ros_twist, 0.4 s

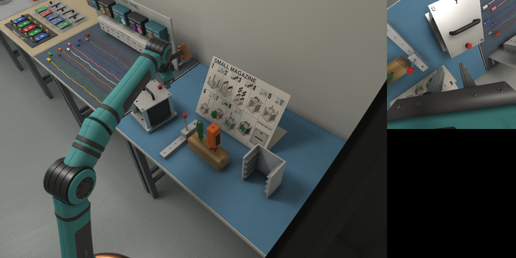R 861 187 265, 21 23 -95, 38 88 29, 36. Base. Camera 174 -600 1142, 47 45 -76, 61 -78 -8

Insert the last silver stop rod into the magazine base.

twist: {linear: {x: -0.055, y: -0.213, z: -0.029}, angular: {x: -0.36, y: 0.41, z: -0.15}}
gripper: {position: 0.036}
cmd_vel: {linear: {x: 0.000, y: 0.000}, angular: {z: 0.000}}
